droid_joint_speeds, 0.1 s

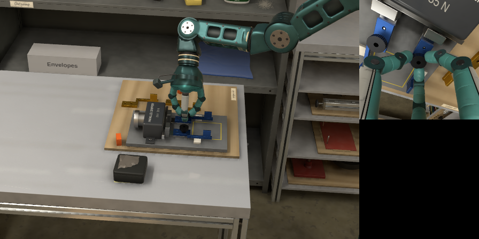R joints -31 39 47 39 -97 76, 457 309 957, 0 0 -100, 73 -69 0, 21, tips 0 -20 153, 16 9 153, -15 9 152. Torso joints 845. Base. Camera -679 1230 1925, 65 -51 -56, -60 -80 3

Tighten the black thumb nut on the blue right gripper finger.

[0.04, -0.25, 0.47, 0.08, 0.30, 0.75, 0.97, 0.000, 0.000, 0.000, 0.000, 0.000, 0.000, 0.000, 0.000, 0.000, 0.000, 0.000, 0.000, 0.00]
